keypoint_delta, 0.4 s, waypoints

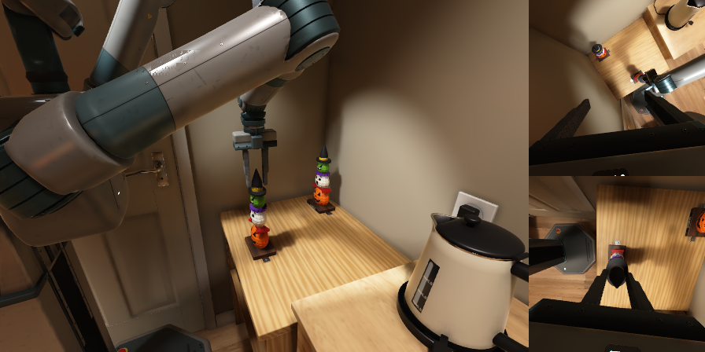R -35 311 713, 0 100 0, 97 0 24, 44. L -3 -136 913, 7 100 -1, -9 0 -100, 128. Base. Camera 577, -1 38 93, 100 3 0

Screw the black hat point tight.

R500500500542501455457501546 L500500500500500500500500500 B500500500
